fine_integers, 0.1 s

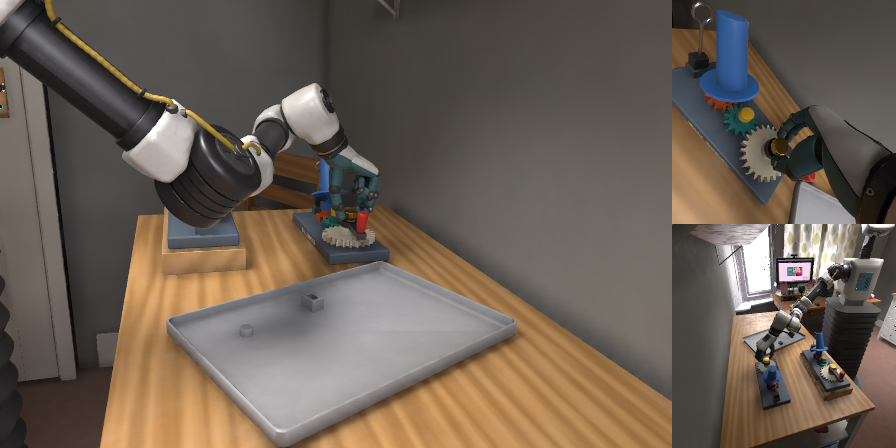R 475 -598 83, -3 -3 -100, 60 -80 1, 30, tips 15 25 125, 24 69 125, 6 70 125, -10 43 56, -22 42 51. Base. Camera -493 -558 354, 96 -1 -29, 0 -100 4
47453,-59752,8306,29575,9919,-642,2975,1520,2492,12460,2388,6934,12531,590,6999,12517,-1001,4299,5608,-2199,4176,5124,0,0,0

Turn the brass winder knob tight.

47485,-59666,8305,26556,16299,-422,3041,1523,2404,12461,2384,6914,12527,587,7045,12518,-1001,4099,5908,-2099,3976,5324,-3,-17,3
